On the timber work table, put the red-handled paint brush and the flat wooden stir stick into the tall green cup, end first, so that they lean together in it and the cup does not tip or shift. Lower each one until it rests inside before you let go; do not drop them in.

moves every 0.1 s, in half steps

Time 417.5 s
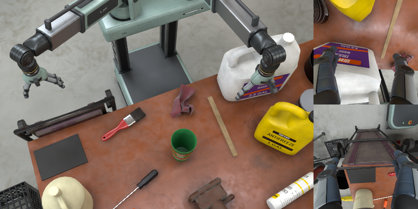C564 R385796414500600500593500536126t500425646i512574647m488574647e399741433 L599793408500600500407500464126t500575645i512426647m488426647e590737430

R502498500 L502498500
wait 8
R502498500500502500500t500501500i500499500m500499500
R507498495500514500500t500512500i500488500m500488500
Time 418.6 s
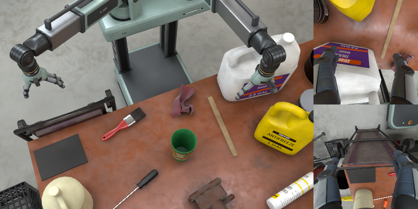C564 R385796414500600500593500536126t500425646i512573647m488573647e399741433 L599793408500600500407500464126t500575645i512426647m488426647e590737430

R516500490500530498500
R527502480502552498500t500510499i500490499m500490499
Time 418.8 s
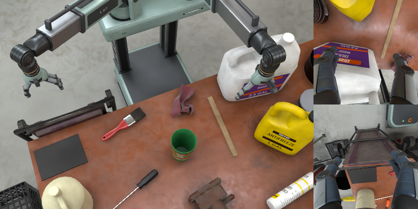C564 R385796413500600500595500530112t500435646i512564647m488564647e399741433 L599793408500600500407500464126t500575645i512426647m488426647e590737430

R538502473502572498500t500507499i500490499m500490499
R548504465505588497500t500506500i500489500m500489500
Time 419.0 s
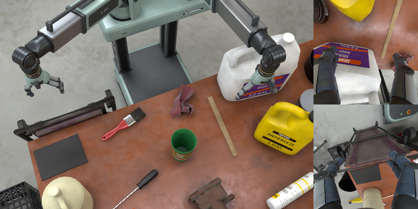C564 R388797411501600501599499513103t500439645i512559647m488559647e401741431 L599793408500600500407500464126t500575645i512426647m488426647e590737430

R552504461505600497500t500506500i500488500m500488500
R557504460505606497500t500506500i500488498m500488498
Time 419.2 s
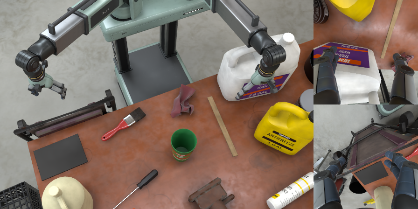C564 R392797408502600502599498487092t500443646i512552647m488552647e403742428 L599793408500600500407500464126t500575645i512426647m488426647e590737430

R557504460507610497500t500507500i500488494m500488494
R559506460507612497500t500508500i500487489m500487489
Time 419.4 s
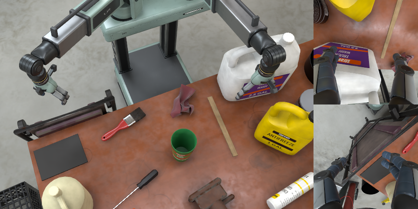C564 R396798405503600502591498458079t500446646i512543644m488543644e406742425 L599793408500600500407500464126t500575645i512426647m488426647e590737430

R559508460507612497500t500509499i500487486m500487486
R560510463506612499500t500509496i500490490m500490490
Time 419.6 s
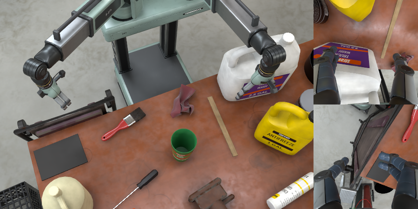C564 R401798402505600503574498432065t500452645i512534636m488534636e409743421 L599793408500600500407500464126t500575645i512426647m488426647e590737430

R560510463508612499500t500509492i500497495m500497495
R560512463508612499500t500510489i500498499m500498499
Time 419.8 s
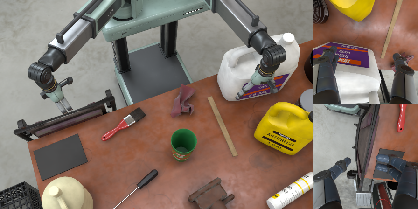C564 R406799398506600503550500413054t500458642i512530631m488530631e413743419 L599793408500600500407500464126t500575645i512426647m488426647e590737430

R558514462508612499500t500512490i500498499m500498499
R558516464510612500500t500511499i500494498m500494498
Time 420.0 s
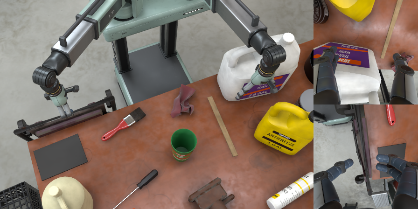C564 R409800396507600504529502404049t500463636i512530631m488530631e416744416 L599793408500600500407500464126t500575645i512426647m488426647e590737430

R558518464510610500500t500499499i500500499m500500499
R558520466510610501500t500499496i500501500m500501500
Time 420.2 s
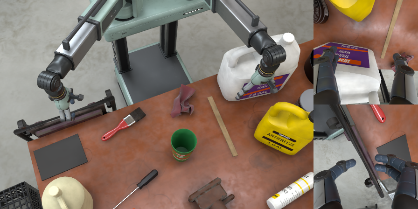C564 R415802392508600504491505401040t500469635i512527630m488527630e419746413 L599793408500600500407500464126t500575645i512426647m488426647e590737430

R558522466512612502500t500499495
R557526468512612502500t500502497
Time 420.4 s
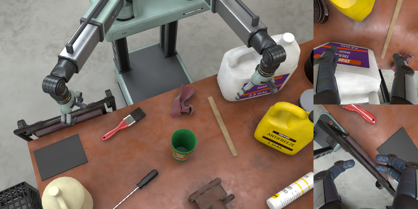C564 R420804390509599505462508408043t500468631i512528630m488528630e422747410 L599793408500600500407500464126t500575645i512426647m488426647e590737430

R557528470512612502500t500504500i500496499m500496499
R555532472514610504500t500501499i500501500m500501500
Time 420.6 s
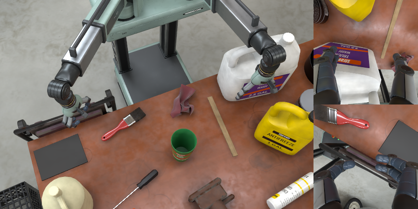C564 R424806387510599505435511424041t500469630i512528630m488528630e425749407 L599793408500600500407500464126t500575645i512426647m488426647e590737430

R554536474514610504500
R553540473516612504500
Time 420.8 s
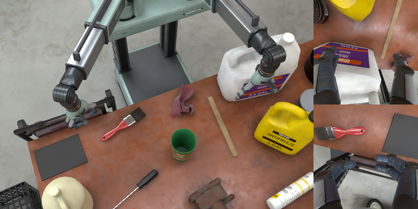C564 R428809385511599506416512448041t500470630i512528630m488528630e429752405 L599793408500600500407500464126t500575645i512426647m488426647e590737430

R550542477516612504500
R550546479515612506500
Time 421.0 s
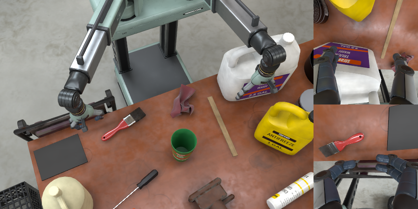C564 R432813383511599507404513476042t500469629i512529630m488529630e432755403 L599793408500600500407500464126t500575645i512426647m488426647e590737430

R547550483515610506500
R543554484515610506500
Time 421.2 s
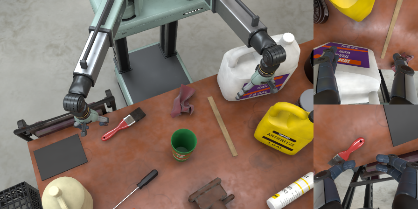C564 R436817381512599508401511507042t500469629i512529630m488529630e435758401 L599793408500600500407500464126t500575645i512426647m488426647e590737430

R540556488517610507500
R536556491517604507500
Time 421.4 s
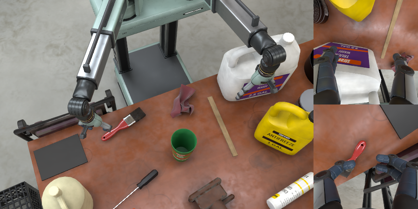C564 R439821380513599509407509537042t500469629i512529630m488529630e437762399 L599793408500600500407500464126t500575645i512426647m488426647e590737430

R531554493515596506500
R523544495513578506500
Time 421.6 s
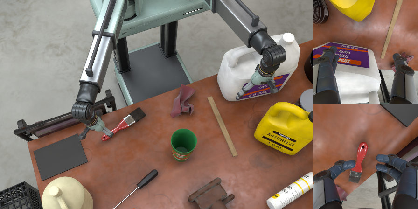C564 R442826379513599510421505561042t500469629i512529630m488529630e439766398 L599793408500600500407500464126t500575645i512426647m488426647e590737430

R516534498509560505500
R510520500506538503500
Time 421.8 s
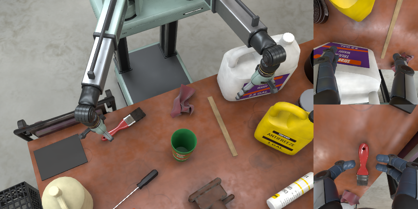C564 R444829379514599510434501575042t500469629i512529630m488529630e440769397 L599793408500600500407500464126t500575645i512426647m488426647e590737430

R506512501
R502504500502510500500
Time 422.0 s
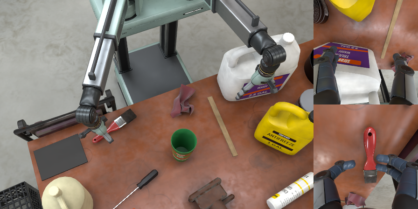C564 R444830379514599510439500579042t500469629i512529630m488529630e440770397 L599793408500600500407500464126t500575645i512426647m488426647e590737430

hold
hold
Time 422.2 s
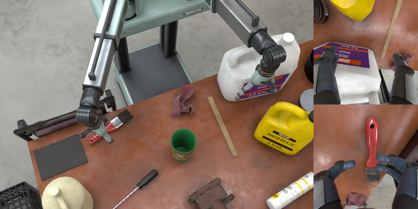C564 R444831379514598510441500581042t500469629i512529630m488529630e440770397 L599793408500600500407500464126t500575645i512426647m488426647e590737430

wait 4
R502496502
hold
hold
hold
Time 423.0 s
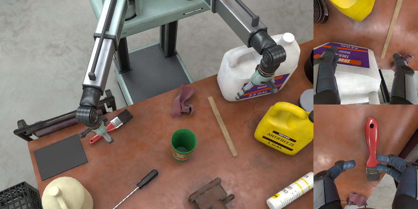C564 R444831379514598511441500581042t500469629i512529630m488529630e440770397 L599793408500600500407500464126t500575645i512426647m488426647e590737430

R486496496500498500500
R471496490500496500500
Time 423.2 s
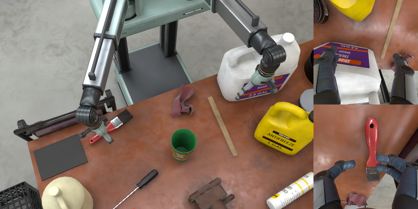C564 R444830379514598511441500581042t500469629i512529630m488529630e440770397 L599793408500600500407500464126t500575645i512426647m488426647e590737430

R452498485500494500500
R440498481500494500500
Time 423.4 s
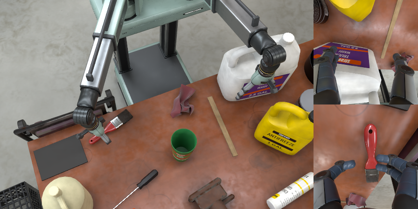C564 R441830378514598511440500580042t500469629i512529630m488529630e437770396 L599793408500600500407500464126t500575645i512426647m488426647e590737430

R442498481500494500500
R452498483
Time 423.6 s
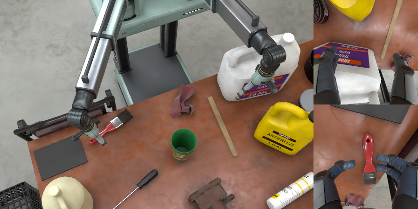C564 R436830376514598511438500579042t500469629i512529630m488529630e433770394 L599793408500600500407500464126t500575645i512426647m488426647e590737430

R467498489498496500500
R479498493
